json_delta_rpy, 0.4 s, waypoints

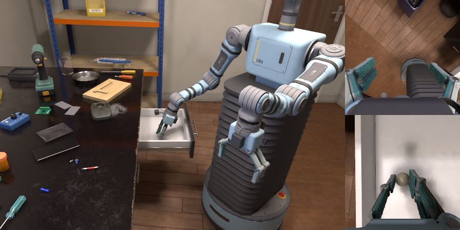R 351 -397 531, 27 -21 -94, -61 -79 0, 32. L 552 212 832, 0 0 -100, 0 -100 0, 120. Camera 1112 505 1355, -59 -63 -51, -75 66 5

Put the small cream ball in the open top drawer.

{"right": {"position": {"x": 0.1, "y": -0.1, "z": -12.2}, "grip": 0.20}, "left": {"position": {"x": -0.8, "y": -0.3, "z": -12.5}}}
